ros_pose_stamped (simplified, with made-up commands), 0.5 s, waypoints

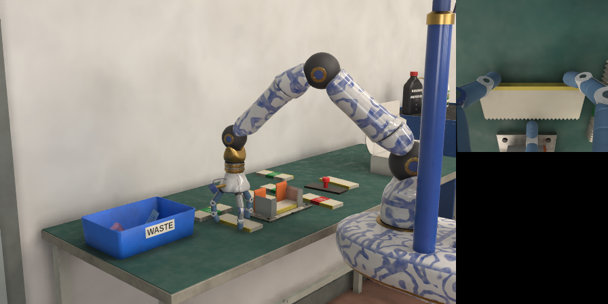R 503 214 841, 0 0 -100, 87 -50 0, 93, tips 0 -54 147, 47 27 147, -48 28 147. Base. Camera -591 1356 1387, 68 -70 -21, -71 -70 -1
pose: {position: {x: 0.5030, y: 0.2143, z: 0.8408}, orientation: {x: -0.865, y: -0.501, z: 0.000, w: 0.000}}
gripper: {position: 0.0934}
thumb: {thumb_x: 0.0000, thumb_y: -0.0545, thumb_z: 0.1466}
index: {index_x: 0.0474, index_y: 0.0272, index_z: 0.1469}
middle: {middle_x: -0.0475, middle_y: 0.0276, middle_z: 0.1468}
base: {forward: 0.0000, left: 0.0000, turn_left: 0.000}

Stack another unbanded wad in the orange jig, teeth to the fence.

pose: {position: {x: 0.5030, y: 0.2142, z: 0.8323}, orientation: {x: -0.865, y: -0.502, z: 0.000, w: 0.000}}
gripper: {position: 0.0645}
thumb: {thumb_x: 0.0000, thumb_y: -0.0408, thumb_z: 0.1458}
index: {index_x: 0.0348, index_y: 0.0208, index_z: 0.1460}
middle: {middle_x: -0.0355, middle_y: 0.0213, middle_z: 0.1458}
base: {forward: 0.0000, left: -0.0001, turn_left: 0.000}
